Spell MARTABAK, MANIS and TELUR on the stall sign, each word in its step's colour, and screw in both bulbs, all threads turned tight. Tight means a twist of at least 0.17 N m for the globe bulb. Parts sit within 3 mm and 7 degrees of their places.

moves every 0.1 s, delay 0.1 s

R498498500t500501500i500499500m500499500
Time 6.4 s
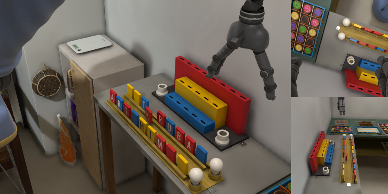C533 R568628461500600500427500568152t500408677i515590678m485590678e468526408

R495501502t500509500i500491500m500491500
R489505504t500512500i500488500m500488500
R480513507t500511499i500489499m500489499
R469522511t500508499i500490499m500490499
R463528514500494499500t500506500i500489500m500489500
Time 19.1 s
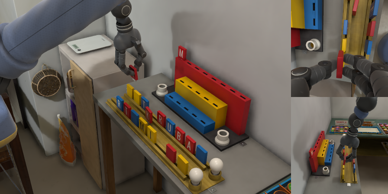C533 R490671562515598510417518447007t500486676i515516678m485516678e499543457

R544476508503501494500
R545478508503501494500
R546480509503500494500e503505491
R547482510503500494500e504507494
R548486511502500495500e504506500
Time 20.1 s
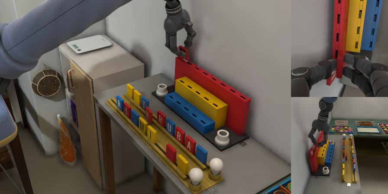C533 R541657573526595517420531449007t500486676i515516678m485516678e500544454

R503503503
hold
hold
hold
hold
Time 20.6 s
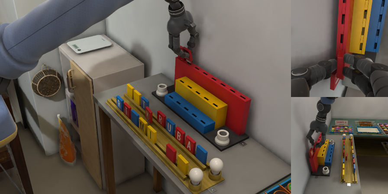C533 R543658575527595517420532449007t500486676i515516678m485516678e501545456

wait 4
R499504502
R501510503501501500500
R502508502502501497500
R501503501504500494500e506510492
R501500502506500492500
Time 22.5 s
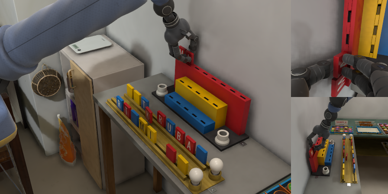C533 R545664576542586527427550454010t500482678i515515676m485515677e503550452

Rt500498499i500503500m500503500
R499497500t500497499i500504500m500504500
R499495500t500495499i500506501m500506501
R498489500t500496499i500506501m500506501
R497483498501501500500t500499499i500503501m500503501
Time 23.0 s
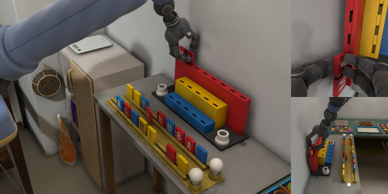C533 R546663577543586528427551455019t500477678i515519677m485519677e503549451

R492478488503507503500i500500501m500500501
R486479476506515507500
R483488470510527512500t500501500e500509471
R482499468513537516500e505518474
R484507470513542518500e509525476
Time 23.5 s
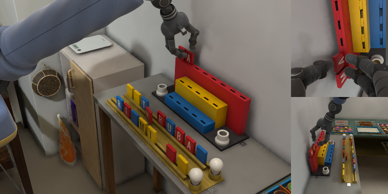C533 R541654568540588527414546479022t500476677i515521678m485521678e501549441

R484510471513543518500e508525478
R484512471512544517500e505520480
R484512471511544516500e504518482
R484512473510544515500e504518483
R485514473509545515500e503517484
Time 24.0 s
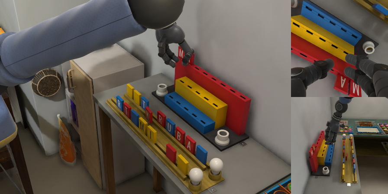C533 R532660551530593520421513560022t500477677i515521678m485521678e504559428

R486515473508545514500e503519484
R486516474507545513500e503520485
R486517474506546513500e503519485
R486518475505545512500e501513487
R486518476504544511500e500512488
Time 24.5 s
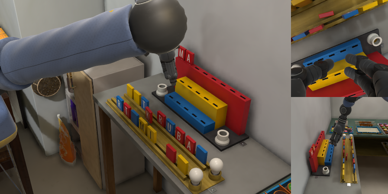C533 R525670536520597513497488599021t500477677i515521678m485521678e505569418

R487519478503544510500e497503491
R489521478502545510500e497503492
R489523480501540508500e499506492
R490527482500531506500e500506493
R491524486500520504500e500506493
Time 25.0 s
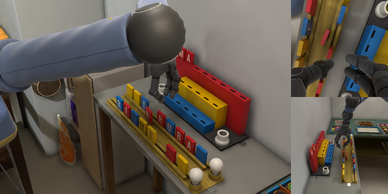C533 R518682523509599506573489568021t500477677i515521678m485521678e504571413

R494517492500509501500
R497510497500502500500
hold
hold
hold
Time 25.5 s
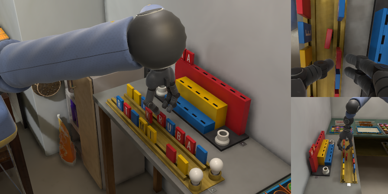C533 R516691519507600504585492553021t500477677i515521678m485521678e504573412

hold
R499508501
R499517501t500505500i500496500m500495500
R499518500i500495500
R498514500t500506500i500495500m500494500
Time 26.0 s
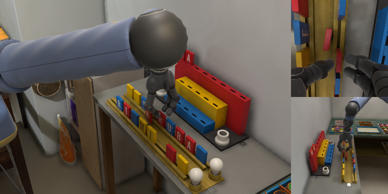C533 R516696519507600504584492553017t500480677i515519678m485519678e505574413

R498507500t500506500i500495500m500494500
R499502500t500505500i500495500m500494500
R499499500t500501499i500499499m500499499
R498497500t500504498i500497499m500497498
R498491500t500508496i500495497m500495497
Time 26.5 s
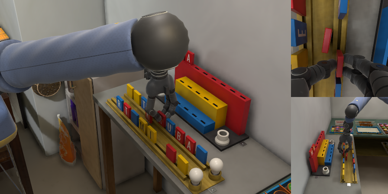C533 R516699519507600504584492553009t500483677i515515678m485515679e506575414

R500482501t500510496i500493497m500493497
R504469506e497494498
R508459514i500494498e497486505
R515458522501500498500e497479513
R520460529502500496500
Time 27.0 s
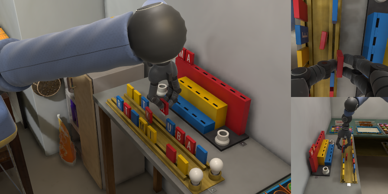C533 R519685523507600505584491553007t500485676i515515678m485514678e504571415

R523465533503500494500
R525468535504500494500
R526470535504500494500
R526472536504500493500e501488523
R526474537504500493500
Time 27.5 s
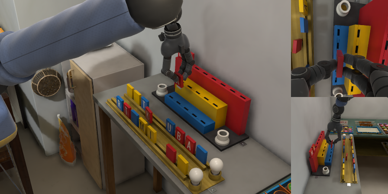C533 R534667542517598511583480552007t500485676i515515678m485514678e503557427

R527476537504500494500
R525480534504500495500
R521485529503500496500
R515491521502500497500
R509497512
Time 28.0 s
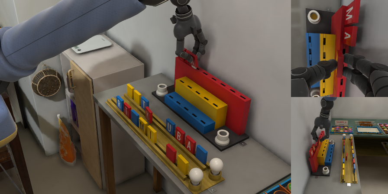C533 R548657561525595516581470551007t500485676i515515678m485514678e502551442

R503498505
hold
hold
hold
R499504501
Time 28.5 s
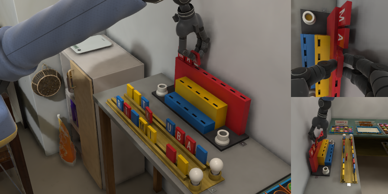C533 R550657563526595516581469551007t500485676i515515678m485514678e503550445

R500509502501499499500
R501510502
R500507501
R499504501503500496500
R500502501505500491500e504513485
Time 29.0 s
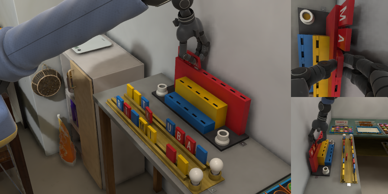C533 R551662564527595518580467551007t500485676i515515678m485514678e504552446

R500501500507500488500
R501503501509499487500
R501504502508499488500
R500504502506500490500t500506498i500491496m500491496
hold
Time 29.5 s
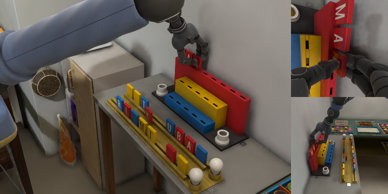C533 R552664565546584530570445546008t500487675i515517679m485517679e505558437

hold
R500499501501500499500
hold
R500499501t500504500i500491497m500491497
Rt500501500i500497499m500497499
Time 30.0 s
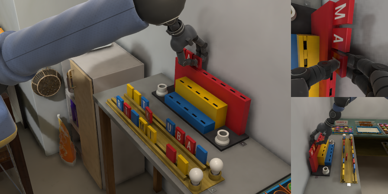C533 R552664565548582531569443545008t500486675i515517679m485517679e505559435

R500498501t500499500i500501500m500501500
R500498501t500498500i500502500m500502500
R500497501t500496500i500503499m500503499
R499496500t500495500i500503499m500503499
R498495500t500492502i500504499m500504499
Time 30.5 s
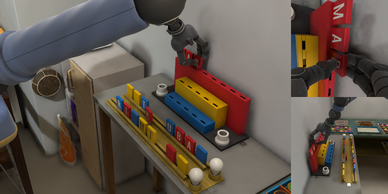C533 R553664565548582531569442544015t500483675i515521679m485521679e505559435

R498490500t500493502i500502499m500502499
R496483499499499500500t500496501
R484478494496494499500i500500499
R471479488491487497500i500499500
R462488484483474494500
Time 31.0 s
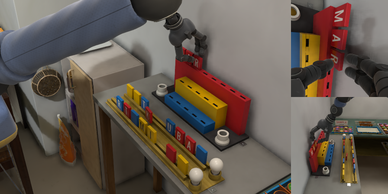C533 R548657563547582531564444552024t500476676i515523678m485523678e503556433

R459499482476463492500e493491493
R460507483473457492500m500499500
R462511484473455493500
R462512484475455494500
R462513484476455495500
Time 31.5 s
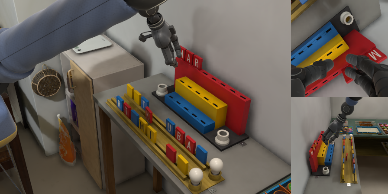C533 R527658554539589525499473596023t500476676i515522678m485522678e498549430

R463514484478454496500e498498499
R464515484479453496500e499500499
R464517484480452497500e500500501
R464518485481452498500e501500503
R465519485482452499500e502501504
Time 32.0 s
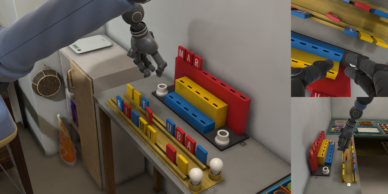C533 R507668545527595518421511560023t500476676i515522678m485522678e496545430

R467520485484452499500e503502504
R467522485485451500500e504504505
R468524486486451501500e506506507
R471526488489457502500
R475528489493469502500
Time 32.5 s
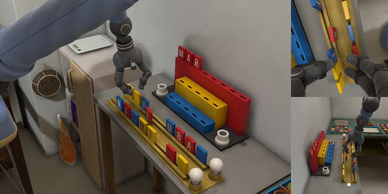C533 R489681537515598509406517469023t500476676i515522678m485522678e497545434

R482525492496482501500
R489518496
R495509499500499500500
R498503499
hold
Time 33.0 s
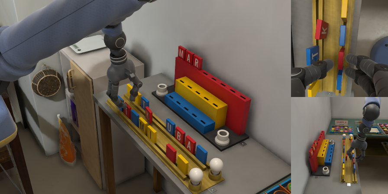C533 R482692534512599507416514447023t500476676i515522678m485522678e500548440

hold
hold
R498507501
R498516501t500503501i500496500m500496500
R499517500t500504501i500495500m500495500
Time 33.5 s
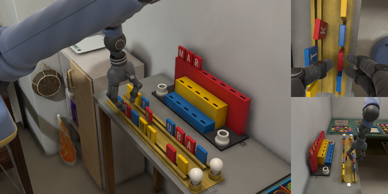C533 R482694534511599507416513447023t500476676i515522678m485522678e501549441

R500513500t500504500i500495500m500495500
R499507500t500506500i500495500m500495500
Rt500506500i500495500m500495500
R498498500t500505500i500495500m500495500
R498496500t500501499i500499499m500499499
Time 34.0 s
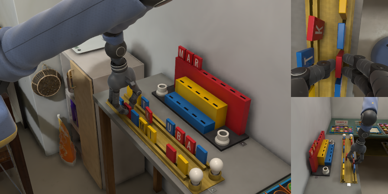C533 R482700534511599507416513447010t500483677i515515679m485515679e503552444

R499490500t500504498i500497498m500497498
R500483500t500508496i500494497m500494497
R506471501t500509496i500493497m500493497e493494480
R514461503e490492475
R525460506
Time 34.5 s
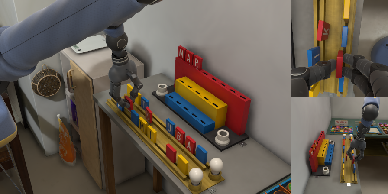C533 R485690534511599508416514447007t500485676i515515678m485515678e501549439

R533463508
R538466509501500498500
R540469508502500495500
R541471509503500494500
R542473510503500494500
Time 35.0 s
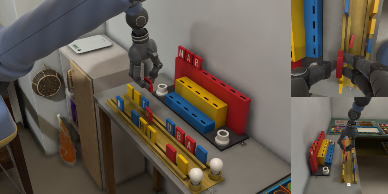C533 R505671538515598510417518447007t500485676i515515678m485515678e495544430

R543476510503500494500e500503495
R544478511503500494500e502504497
R545480511503500494500
R545482512503501494500
R546486513502501495500
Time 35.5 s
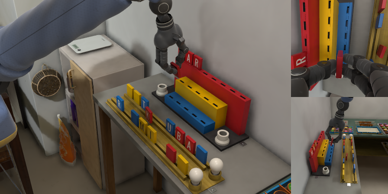C533 R531659544524596516419528449007t500485676i515515678m485515678e494543428

R546489514501500497500
R541496514
R534502513e510509516
R523504510e509509512
R511505506
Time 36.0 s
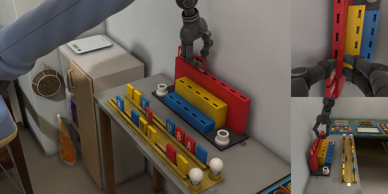C533 R554657552526595516420531449007t500485676i515515678m485515678e497544437

R503502503
hold
R498498500501500499500
hold
R499500500
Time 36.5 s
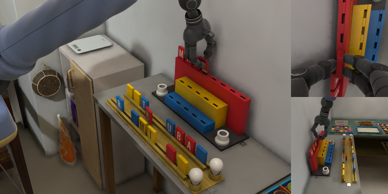C533 R556658553527595517420532450007t500485676i515515678m485515678e498545439

R500506501
R500510502500501499500
R501508502502501497500
R501503502504500494500
R501501501506500491500
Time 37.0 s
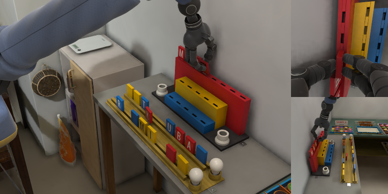C533 R558662554530593519420536451007t500485676i515515678m485515678e499546439

R502501502506500490500
R502503502506500492500
R501504502505500493500
R501502502
Ri500496500m500495500
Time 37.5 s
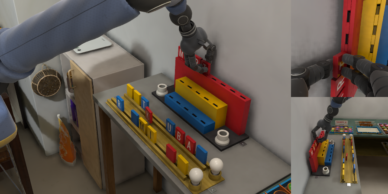C533 R559664554543586527427551455009t500482677i515513676m485514676e500550432

hold
hold
R500499501t500505498i500498500m500498500
Rt500501500i500500499m500500499
R501498501t500499500i500501500m500501500
R500497501t500498499i500503500m500503500
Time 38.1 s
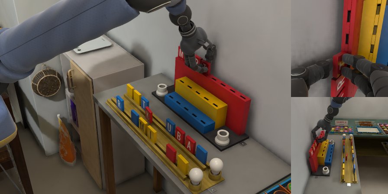C533 R559664554543586527427551455011t500481678i515514677m485514677e500550432

Rt500497499i500504500m500504500
R498495500
R498489499t500498500
R497482497500501500500t500499500i500502501m500501501
R491478484502505503500i500502501m500502501
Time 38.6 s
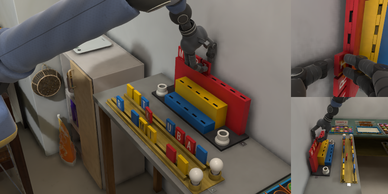C533 R559662555543586527427551455019t500477677i515518676m485519676e499550431

R485479469504512506500i500502501m500502501e494509466
R481488458508526513500t500501500i500502501
R479499455512539519500
R480506456512545520500
R481509458510547520500
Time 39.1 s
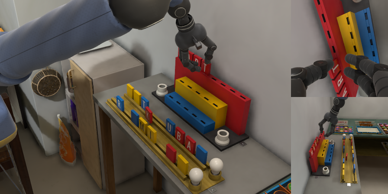C533 R551655537537590524408539493021t500477677i515521678m485520678e495554414

R481510459508547519500e501523478
R480512459506547518500e501525478
R481514458505549517500e500524479
R481515458503551517500e501525481
R481515458501551516500
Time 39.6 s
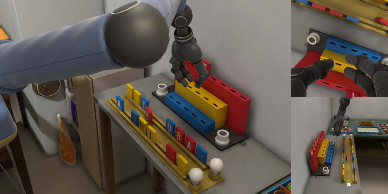C533 R541662514521597513434504575021t500477677i515521678m485520678e495567399

R481518459499552514500
R482519460498552513500e496514485
R482520461496551511500e492502487
R482521461494550510500e490490492
R482524462492549509500e487473498
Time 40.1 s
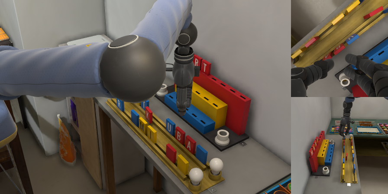C533 R531672491502600502526498596021t500477677i515521678m485521678e492577389

R483526464492546508500e484461505
R485527469493534505500e487467506
R488526475495520503500e492479504
R493520486498509501500e496488504
R497513494e499495503
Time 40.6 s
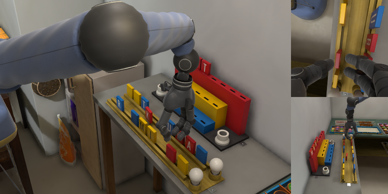C533 R523688473488599492583514555021t500477677i515521678m485521678e485561390

R498505498e501499502
hold
hold
R498500501
R499507500500501500500
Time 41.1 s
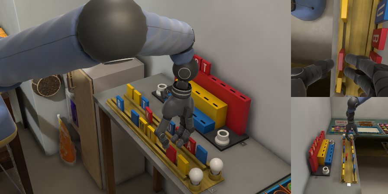C533 R522692471488599492584514553021t500477677i515521678m485521678e485559391

R500514500t500505499i500496500m500497500
R499516500t500506499m500496500
R499513500500500499500t500506499i500495500
R499506500t500505500i500495500m500496500
R498501500t500504500i500495500m500496500
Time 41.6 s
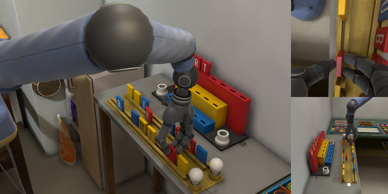C533 R523699471488599492584515552012t500483676i515517678m485517678e487564391

Rt500499500i500501500m500496500
R498497500t500502499i500498499m500499500
R499491500t500506497i500496498m500498498
R500482502500499500500t500510496i500493497m500496498
R503470509501494500500i500494498m500495498
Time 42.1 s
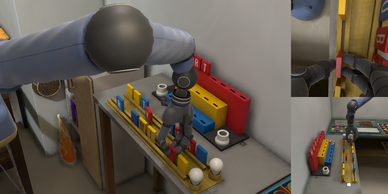C533 R523698471488599492584514552009t500484676i515515678m485516678e487563391

R507460516503486499500t500507497i500494498
R511460524505471498500m500494498e493473515
R514464530506457497500i500493498e495472520
R516469533507450496500t500506498e496476520
R516473533506449495500e496479518
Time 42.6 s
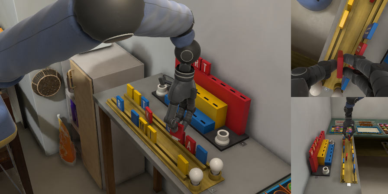C533 R528679482494600495554507584007t500486675i515515678m485516678e483550397

R516475533505449494500e497480519
R517476533504448493500e497480519
R517477534503448492500e497481521
R517478534501449491500
R518480535500449490500
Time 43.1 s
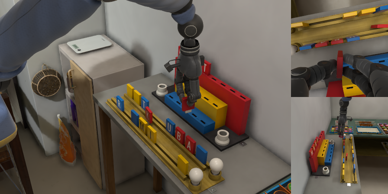C533 R539666501506600503459499591007t500485676i515515678m485516678e481536410

R518481536499449490500
R518483535498450489500
R519484536497450488500e497485528
R520486537495449487500e498485533
R522488539494449486500e500488535
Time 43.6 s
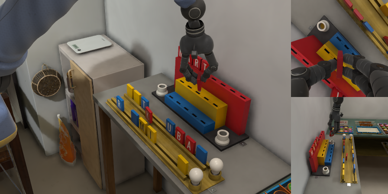C533 R550657521518598511403516517007t500485676i515515678m485516678e478525427

R522494538495457487500e508499529
R521502533496471490500e521516517
R517507523498484494500e526525506
R510509512500494497500e521523500
R503506505e514515498
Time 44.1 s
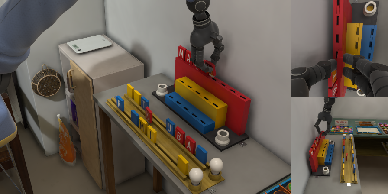C533 R562656540527595516419531450007t500485676i515515678m485516678e484526441

hold
hold
hold
hold
hold
